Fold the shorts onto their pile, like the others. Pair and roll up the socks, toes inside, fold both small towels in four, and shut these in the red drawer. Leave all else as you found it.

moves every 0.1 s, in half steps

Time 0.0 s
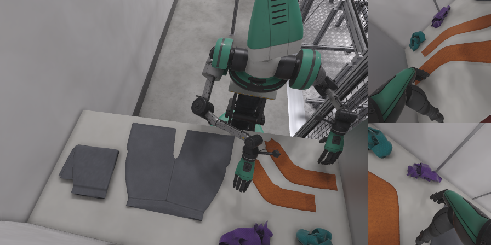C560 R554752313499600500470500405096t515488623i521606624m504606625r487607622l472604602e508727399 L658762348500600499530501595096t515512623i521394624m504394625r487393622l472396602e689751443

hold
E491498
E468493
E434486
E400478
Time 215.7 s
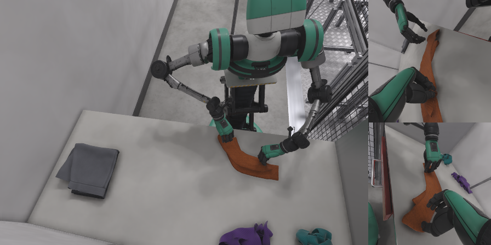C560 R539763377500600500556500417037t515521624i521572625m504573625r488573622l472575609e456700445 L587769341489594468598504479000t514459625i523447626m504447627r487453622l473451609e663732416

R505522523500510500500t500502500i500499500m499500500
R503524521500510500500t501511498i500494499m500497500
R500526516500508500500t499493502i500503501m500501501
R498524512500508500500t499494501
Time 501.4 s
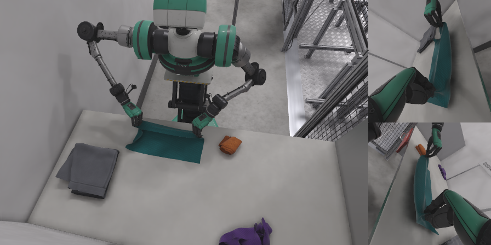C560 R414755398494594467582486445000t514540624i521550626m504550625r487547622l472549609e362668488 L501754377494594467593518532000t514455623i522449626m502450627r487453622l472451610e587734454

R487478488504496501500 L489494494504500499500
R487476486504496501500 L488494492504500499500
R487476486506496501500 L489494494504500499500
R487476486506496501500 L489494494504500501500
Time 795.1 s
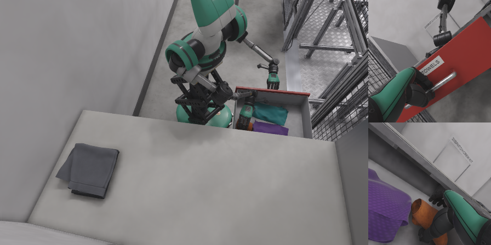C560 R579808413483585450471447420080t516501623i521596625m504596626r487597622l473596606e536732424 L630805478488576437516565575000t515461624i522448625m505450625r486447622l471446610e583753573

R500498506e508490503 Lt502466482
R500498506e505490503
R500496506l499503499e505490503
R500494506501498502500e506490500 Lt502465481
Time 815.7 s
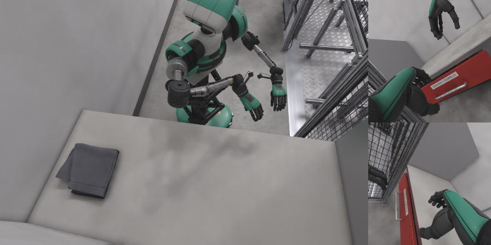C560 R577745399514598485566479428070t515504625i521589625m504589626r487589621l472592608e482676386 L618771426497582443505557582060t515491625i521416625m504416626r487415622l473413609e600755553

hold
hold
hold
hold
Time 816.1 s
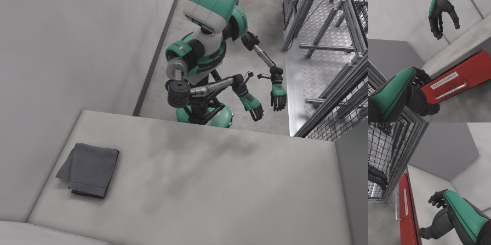C560 R577745399514598485566479428070t515504625i521589625m504589626r487589621l472592608e482676386 L618771426497582443505557582060t515491625i521416625m504416626r487415622l473413609e600755553

hold
hold
hold
hold
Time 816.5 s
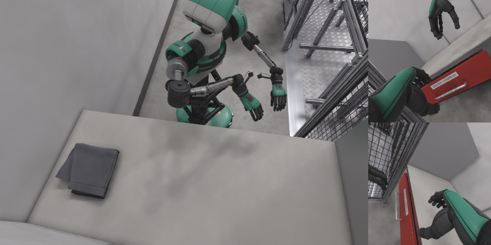C560 R577745399514598485566479428070t515504625i521589625m504589626r487589621l472592608e482676386 L618771426497582443505557582060t515491625i521416625m504416626r487415622l473413609e600755553

done
